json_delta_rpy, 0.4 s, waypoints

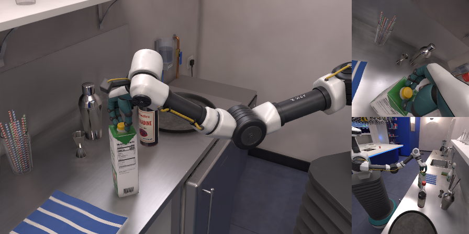R 640 -336 242, 0 1 -100, 37 -93 -1, 30, tips 14 23 124, 24 68 125, 6 69 126, -10 43 56, -22 41 51. Camera 763 513 746, -27 -83 -49, -95 30 2

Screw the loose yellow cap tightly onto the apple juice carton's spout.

{"arm": {"position": {"x": 0.1, "y": -0.8, "z": 0.4}, "rotation": {"roll": -0.4, "pitch": -0.3, "yaw": 46.0}, "grip": 0.35, "thumb": {"thumb_x": 0.1, "thumb_y": -0.9, "thumb_z": 0.0}, "index": {"index_x": -0.4, "index_y": 3.1, "index_z": 0.1}, "middle": {"middle_x": 0.0, "middle_y": 2.5, "middle_z": 0.0}, "ring": {"ring_x": 0.0, "ring_y": -2.2, "ring_z": 8.9}, "little": {"little_x": 1.0, "little_y": -1.5, "little_z": 4.5}}}
